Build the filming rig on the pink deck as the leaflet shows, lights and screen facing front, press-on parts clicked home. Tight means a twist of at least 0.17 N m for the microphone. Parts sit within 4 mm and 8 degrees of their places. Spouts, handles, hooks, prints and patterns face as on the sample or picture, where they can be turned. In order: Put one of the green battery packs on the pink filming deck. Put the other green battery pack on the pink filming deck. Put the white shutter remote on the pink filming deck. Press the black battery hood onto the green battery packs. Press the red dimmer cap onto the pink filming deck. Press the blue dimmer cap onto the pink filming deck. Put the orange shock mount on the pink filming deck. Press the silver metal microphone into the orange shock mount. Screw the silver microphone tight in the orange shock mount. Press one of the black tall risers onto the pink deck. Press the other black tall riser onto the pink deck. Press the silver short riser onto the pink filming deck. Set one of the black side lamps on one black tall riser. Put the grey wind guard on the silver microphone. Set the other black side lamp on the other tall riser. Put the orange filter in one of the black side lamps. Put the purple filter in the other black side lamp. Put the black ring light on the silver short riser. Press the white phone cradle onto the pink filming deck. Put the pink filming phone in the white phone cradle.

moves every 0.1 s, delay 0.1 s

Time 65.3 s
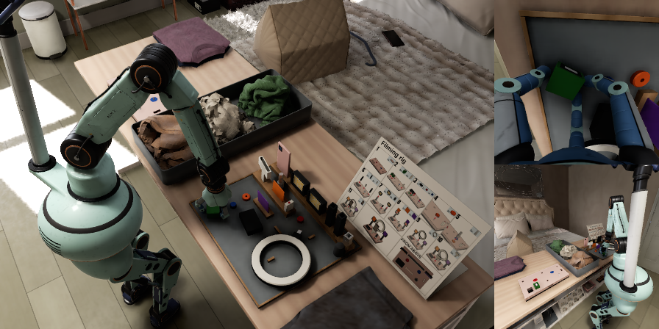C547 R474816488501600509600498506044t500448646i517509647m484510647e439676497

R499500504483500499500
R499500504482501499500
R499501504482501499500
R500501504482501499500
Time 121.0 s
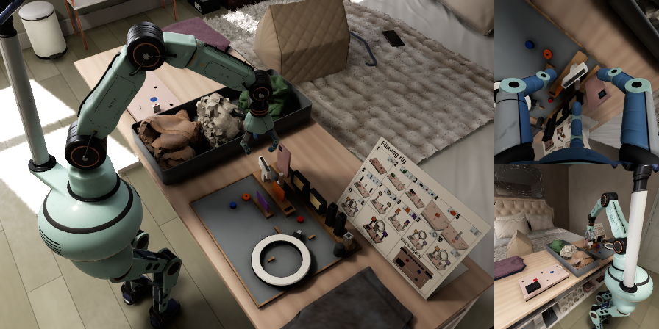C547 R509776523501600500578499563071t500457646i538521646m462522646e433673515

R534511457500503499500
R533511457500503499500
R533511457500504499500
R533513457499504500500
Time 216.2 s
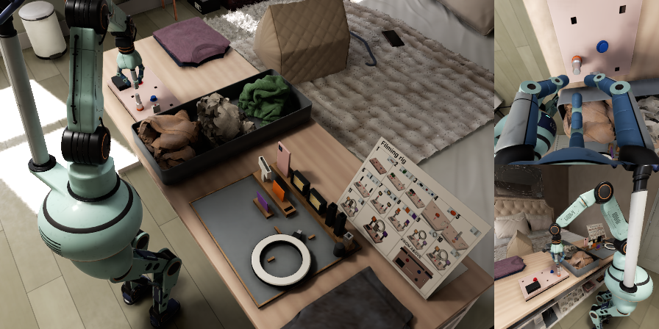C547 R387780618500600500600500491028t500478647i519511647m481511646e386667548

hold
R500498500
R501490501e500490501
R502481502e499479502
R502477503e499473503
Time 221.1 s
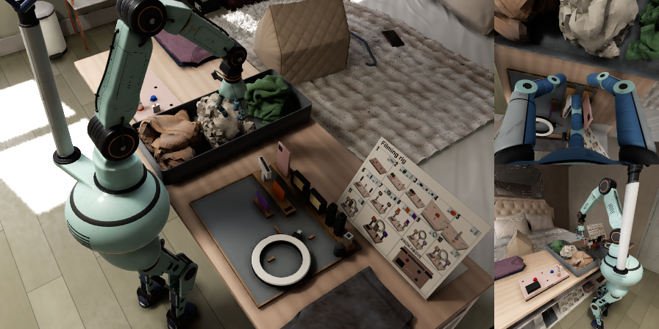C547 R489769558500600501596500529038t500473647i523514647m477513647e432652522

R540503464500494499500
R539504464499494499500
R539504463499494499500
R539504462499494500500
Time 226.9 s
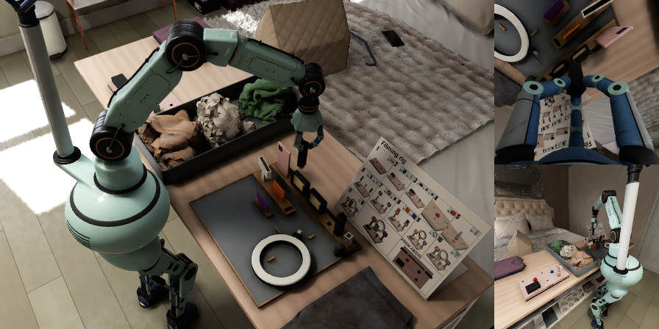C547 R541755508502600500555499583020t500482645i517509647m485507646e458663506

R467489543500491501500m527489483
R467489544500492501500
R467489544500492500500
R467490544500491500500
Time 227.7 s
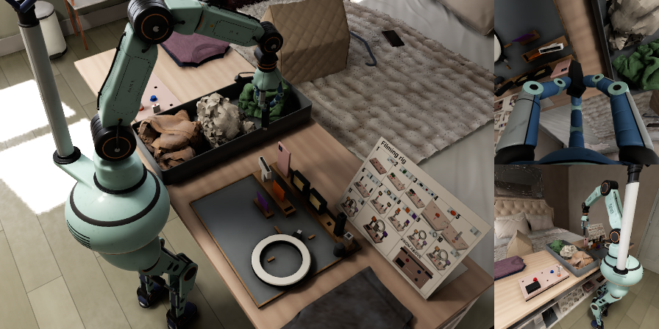C547 R511746549502600500530499595020t500482645i517509647m486508646e434651518

R465494542500491501500
R465494542501492500500
R464496542501492500500
R463497542500491501500
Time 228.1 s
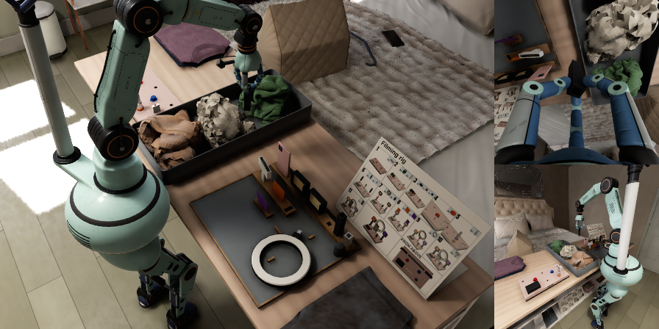C547 R497743565502600500519500598020t500482645i517509647m486508646e429650520

R462498541500491501500i471485481m527490483
R462500540501491501500
R462501539501491501500t500516492i473487483m525491485
R461502540500491500500t500518491i471486481m527490483
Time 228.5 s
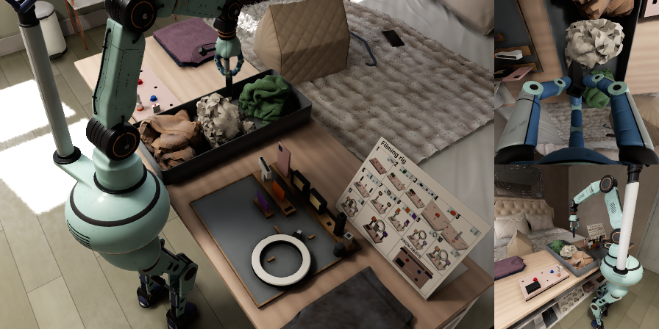C547 R481743583501600500506500600020t500482645i517509647m486508646e424649524

R460503539500491500500
R460504538501491501500t501513495i477489487m521494489
R460505538501491501500t501514493i476488485m523493487
R459507537500491501500t501516492i472487482m525491485
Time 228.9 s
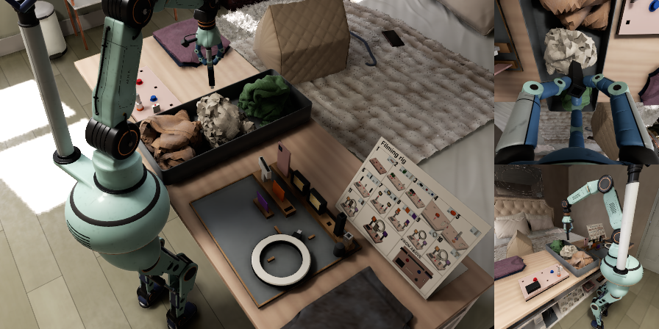C547 R461744602501600500490500600020t500482646i517510647m486508646e420651533

R459507537500491500500t501514493i474488484m523493487
R459508537501491500500t501516492i472486482m525491485
R459508536501492501500t501514493i474488484m523492487
R459508536501492501500t501516492i472486482m525491485
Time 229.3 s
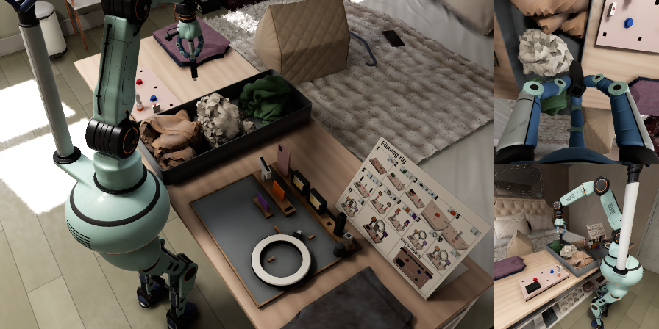C547 R446747617502600500479500598020t500482646i517510647m486509646e417654540

R459509537501491500500t501514493i473487483m524492486
R459509536500491500500t501516492i472486482m525491485
R459508536500491501500t501518491i470485480m527490483
R459508536501491501500t501515492i472487482m525491485
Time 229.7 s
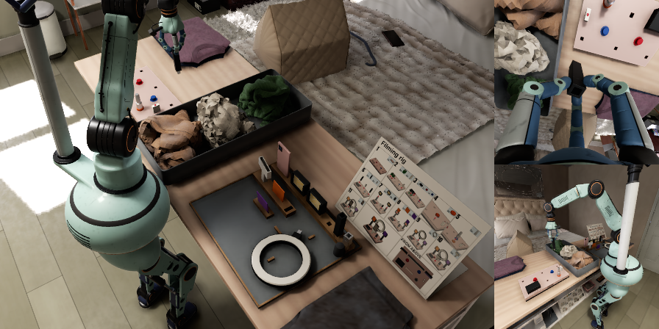C547 R427751633502600500466501594020t500482646i517510647m486509646e412661552

R459508536501491501500t501516492m526490484
R459509536501491500500t501517491i470486480m528490482
R460511536500492500500t501517491
R461518534500492500500t501517491
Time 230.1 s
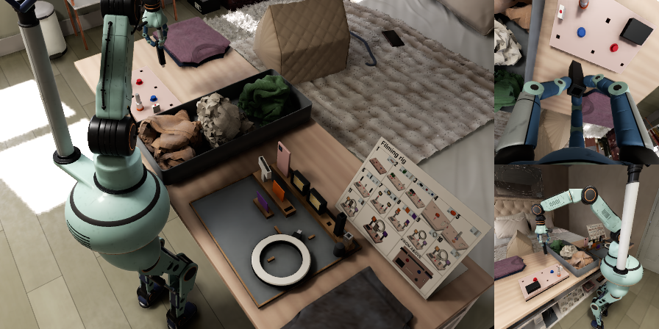C547 R410754648501600500454500589020t500483646i517510647m486509646e406671564

R464527532501492501500
R472535525501494501500
R480543518501496500500
R488543511501497500500
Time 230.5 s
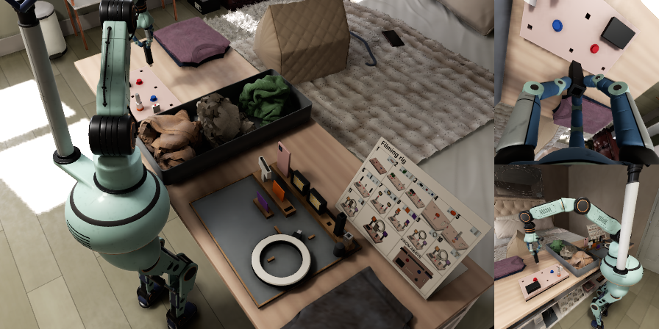C547 R394765662501600500444500583020t500483646i517510647m486509646e398687577

R495534505
R499521501
R501509500t501514494i472488483m525492486
R501502500t501510496i476490487m520494490
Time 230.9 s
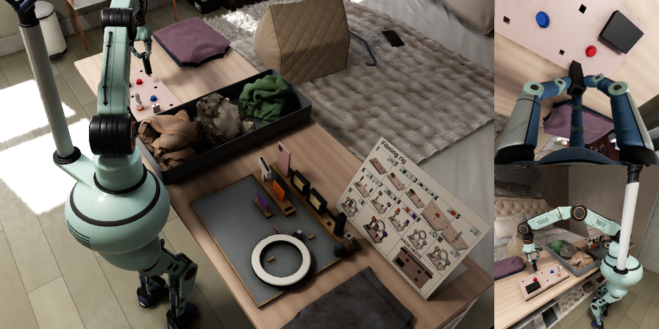C547 R391780665501600500442500581020t500483646i517510647m486509646e396695581

Rt501510496
Rt501508496i473490484m521494488
R500499500t501508496m522493488
hold
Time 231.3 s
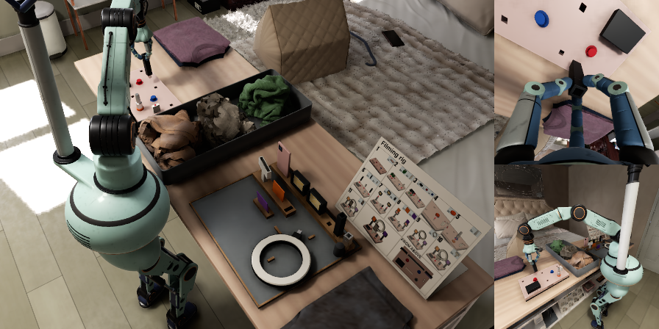C547 R391781665501600501442500581019t500484645i517509647m485509647e396695581

hold
hold
B500502500
Rt501507497i473492484 B502508500
B505515500
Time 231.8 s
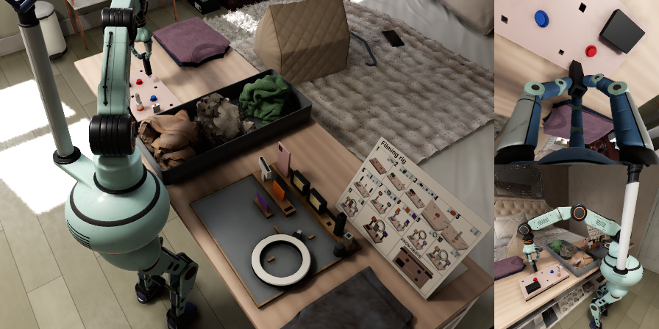C547 R391780665501600501442500581019t500484645i517509646m485509647e396695581

B507522500
B508528500
B509532500
Rt501507497i472492484 B510532500
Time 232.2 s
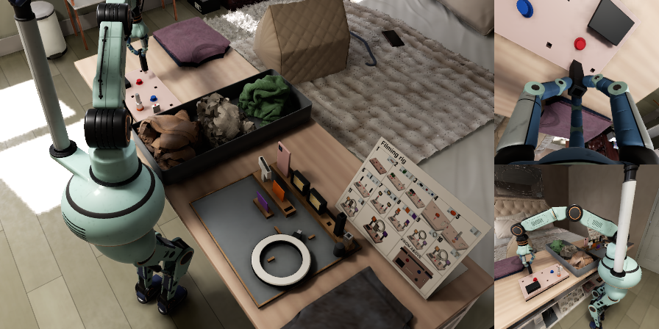C547 R385780674501600501442500581019t500484646i517509646m485509647e391695589

B509529501
B508525501
B506519500
B503512500
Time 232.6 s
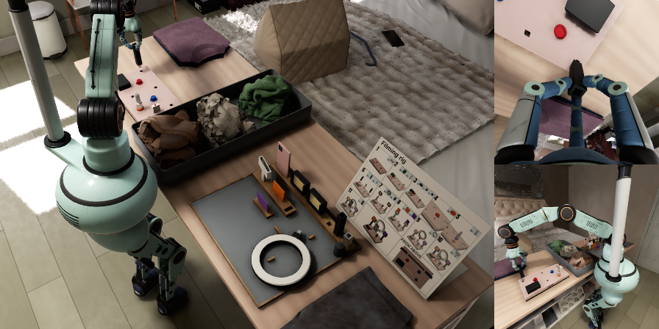C547 R377781685501600501442500581019t500484646i516509646m485509647e383695600

Rt501506497i472493484m524493487
hold
Rt501506497
Rt501506497m524494487
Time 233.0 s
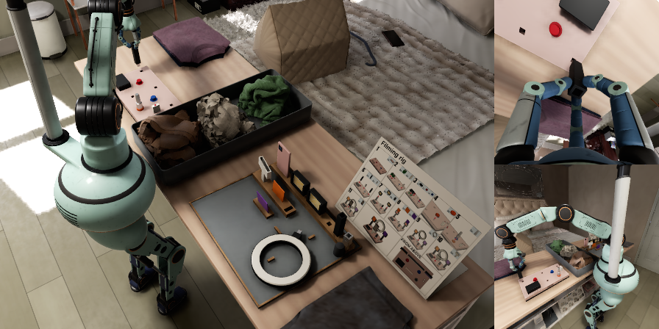C547 R376780686501600501442500581019t500484646i516509646m485508647e381695602

Rt501506497
Rt501506497
Rt501506498
Rt501506498
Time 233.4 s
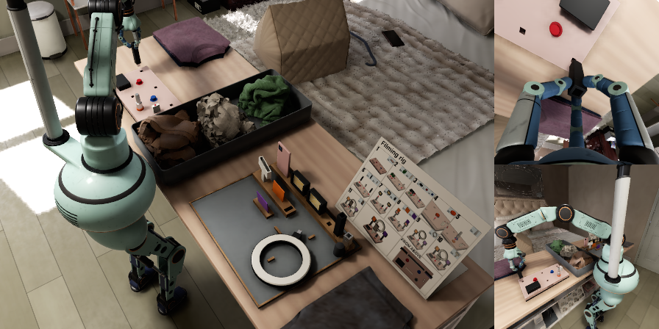C547 R376781686501600501442500581019t500484645i516509646m485508647e381695602

Rt501506498
Rt501506497
R500501500t501506497m525494486
R501504500t501506497
R502508500t501506497
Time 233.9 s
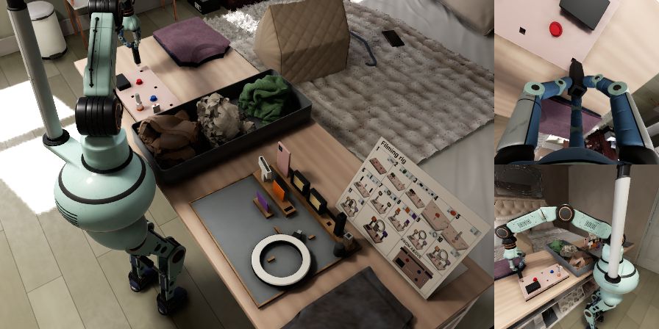C547 R376781686501600501442500581019t500484646i516509646m485509647e381695602

R503510500501500500500t501506497
R502510500t501506497
R501505500t501506497
Rt501505498
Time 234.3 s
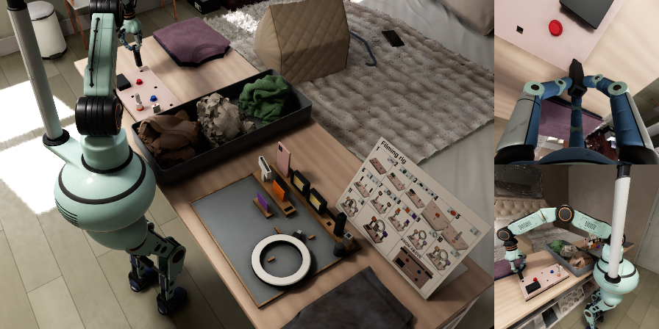C547 R377785686501600502442499581019t500484645i516509646m485509647e382696603

Rt501505498
R500500500t501505498
Rt501506497
Rt501506497
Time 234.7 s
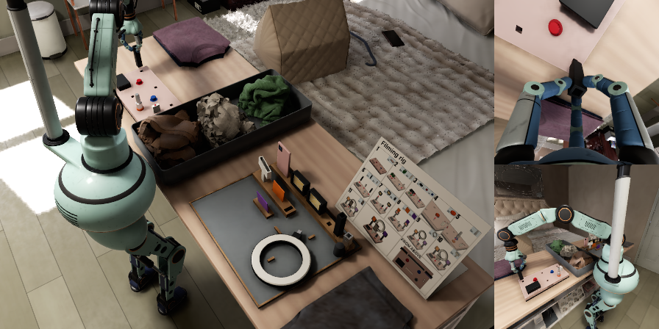C547 R377785686501600502442499581019t500483646i516509646m485508647e382696603

Rt501506498
Rt501505498i473493485
Rt501505498
R501502499501500500500t501506497i472493484
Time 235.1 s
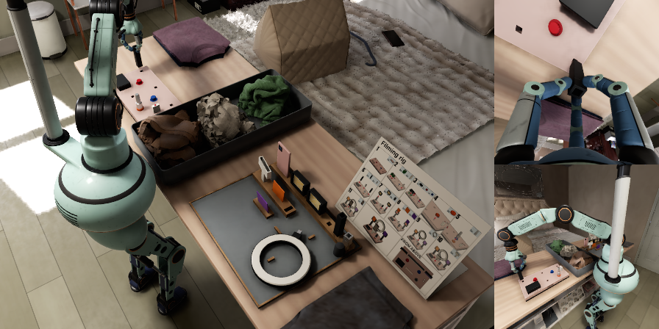C547 R377785686501600502442499581019t500483646i516509646m485508647e382696603

R502504498502501501500t501506497
R503504497502502501500t501505498
R503504497503502501500t501505498i473493485
R502505498t501505498
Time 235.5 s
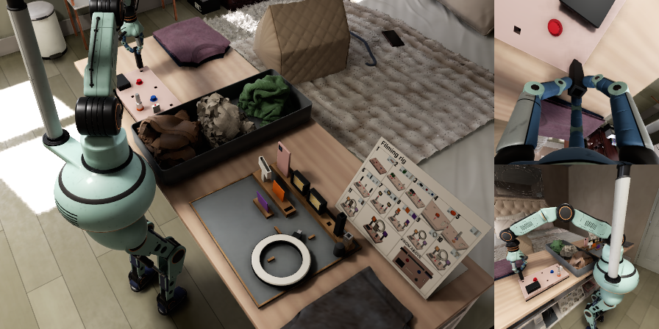C547 R378787686500600504443496582019t500483646i516509646m485508647e382694602

R500505499t501505498
R500506500t501505498
R500506500t501505498
R500506500t501506498
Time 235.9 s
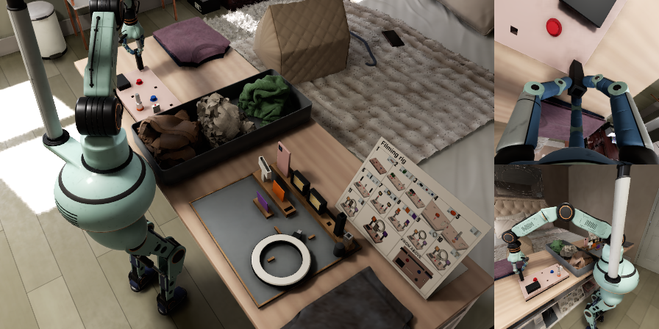C547 R378789685499600506444495582019t500483646i516509646m485508647e383693602

R500505500t501506498
R500505500t501505498i472493485
R500505500t501505498
R500506500t501505498
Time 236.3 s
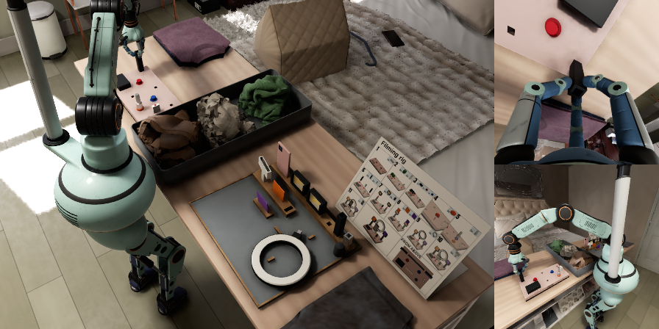C547 R378791685499600506444495582019t500483646i516509646m485509647e383694602

R500505500t501505497i473494485
R500500500t501508496i471493483m528492483
Rt501508496i470492483
R500500500t501508497
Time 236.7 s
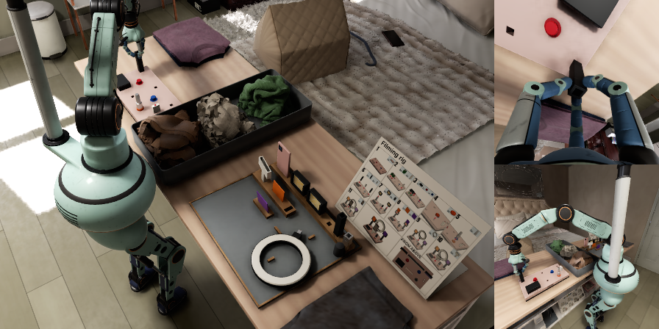C547 R378792685499600506444495582019t500484645i516509646m485508646e383695602

Rt501508497i471493484
Rt501508497
Rt501508497
R500501500t501510495i466489477m532490479
R500504500t501516492i461485470m537486472
R500508500t501517491i460485468m538486470
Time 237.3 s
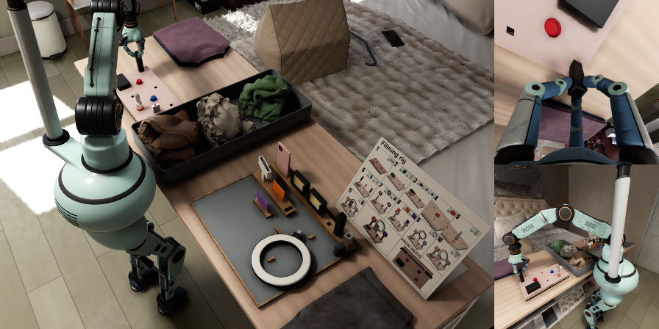C547 R378792685499600506444495582019t500484646i516510646m485508646e383695602

R500511500t501520489i457483463m541483465
R500513499t501523486i455481458m544481460
R500513500t500532476i459476460m542476459
R500511500
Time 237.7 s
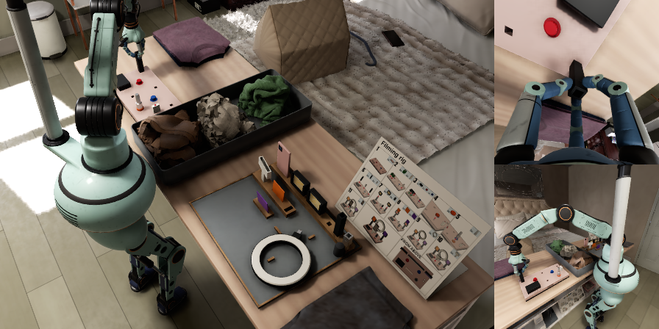C547 R378793685499600507444494582017t500485645i516509645m485508646e383695603

R500505500
R500500501t500531477
R500499501
R500499501
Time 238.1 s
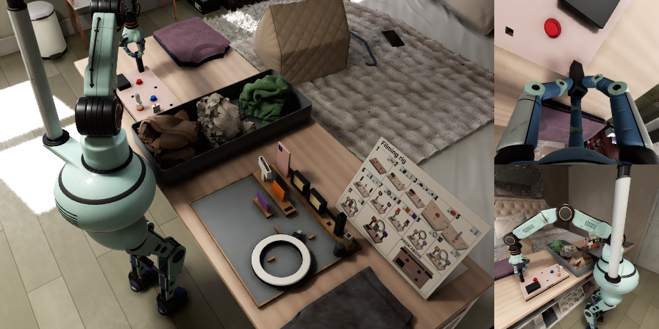C547 R378792685499600506444495582016t500486644i516508645m485507645e383695602

hold
Rt500528480i461479466m539479465
Rt500524485i467482475m533482474
Rt500509496i487493494m513493494
Rt500499500i501500500m499500500
Rt500497500i502502500m498502500
Rt500496499i503502499m496503499
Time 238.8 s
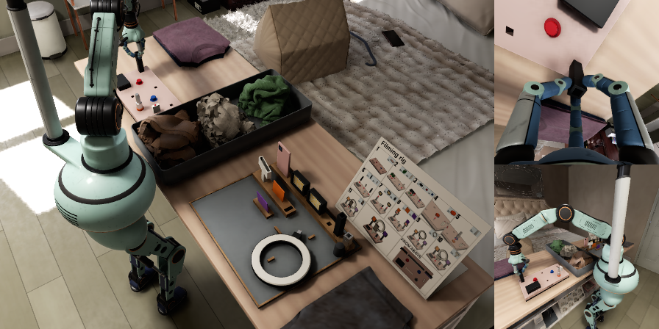C547 R378792685499600506444495582021t500483646i518509646m483507646e383695602

hold
Ri502502500
Ri501501500
R500499500t500499501m499501501
R500491500t500498501i500501501m499502501
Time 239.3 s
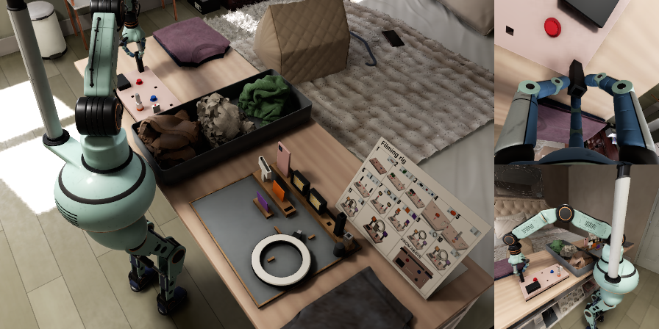C547 R378792685499600506444495582028t500480644i520511645m480510645e383695602

R500481500t500497502i501501501m499502501
R500469499t500497501i501502501
R500464500499500500500m499501500
R500472500497500500500
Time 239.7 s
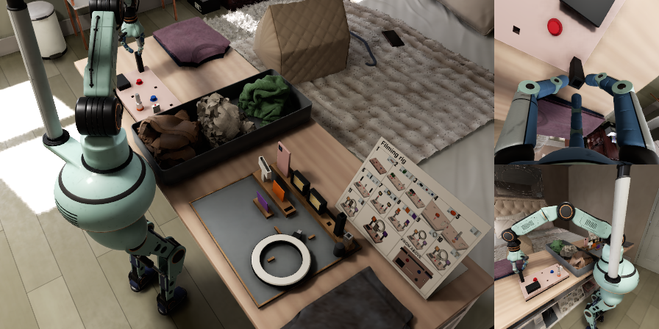C547 R378782685499600506444495583032t500476646i521512646m479512646e383690600

R499488501495500500500t500499500
R499497501496500500500
hold
hold
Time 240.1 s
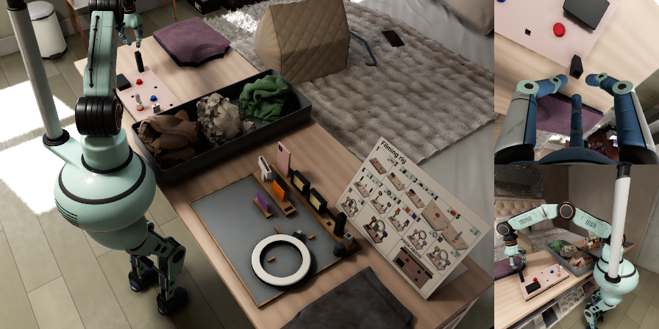C547 R378777685499600501444499583033t500475646i521512646m479512646e383692601

hold
hold
hold
B499497500
B497491500
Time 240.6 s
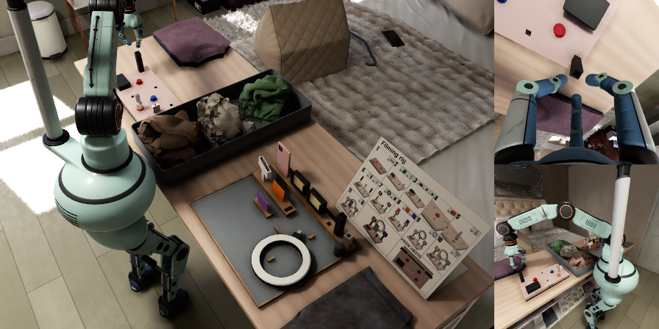C547 R378777685499600501444499583033t500475646i521512646m478512646e383692601

B495484500
B493478500
B492473500
B490470500
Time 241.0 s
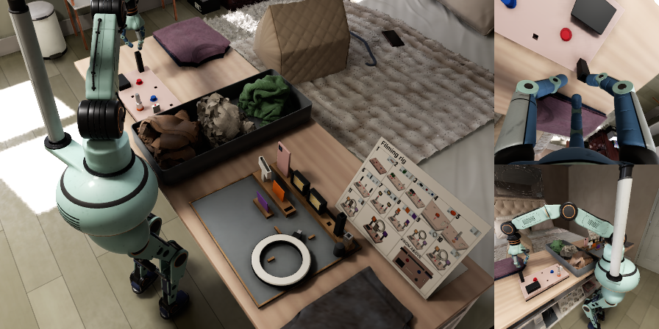C547 R381777680500600501444499583033t500475646i521512646m478512646e386692596

B489467500
B489465500
B489465500
B490466500
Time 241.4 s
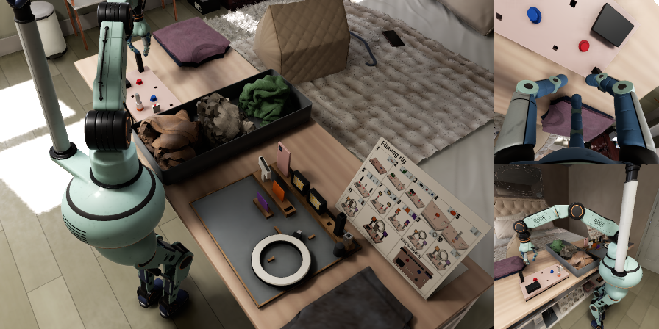C547 R390777668499600501444499583033t500475646i521512646m478512646e394692584

B491469500
B491472500
B492477500
B494483501
